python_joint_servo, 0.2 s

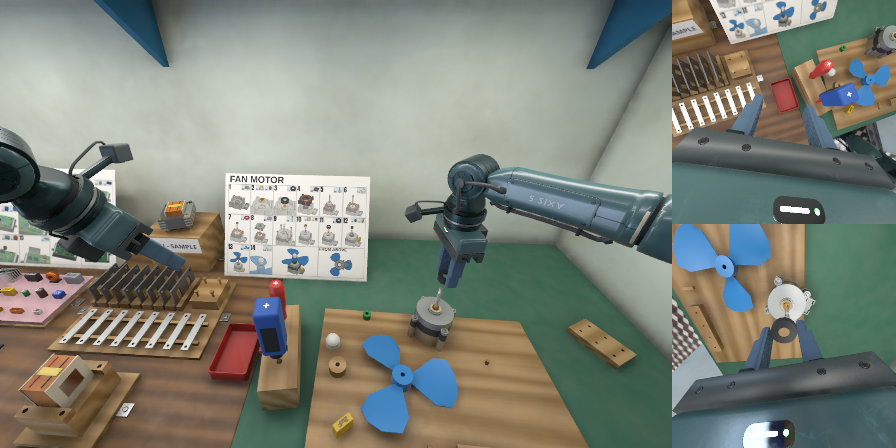R joints 92 34 -95 77 -87 87 -53, 550 -197 197, -1 -1 -100, 99 10 -1, 34. L joints 127 78 -115 121 95 -66 13, 446 289 311, 44 -25 -86, -50 -86 0, 56. Torso joints 436. Base. Camera 119 5 585, 84 4 -54, 5 -100 0
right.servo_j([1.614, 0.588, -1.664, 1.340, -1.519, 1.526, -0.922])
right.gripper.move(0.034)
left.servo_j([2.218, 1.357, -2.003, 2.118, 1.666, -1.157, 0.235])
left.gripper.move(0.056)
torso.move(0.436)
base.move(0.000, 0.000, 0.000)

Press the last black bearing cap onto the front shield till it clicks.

right.servo_j([1.590, 0.566, -1.669, 1.310, -1.535, 1.501, -0.927])
right.gripper.move(0.026)
left.servo_j([2.217, 1.358, -2.003, 2.118, 1.667, -1.157, 0.235])
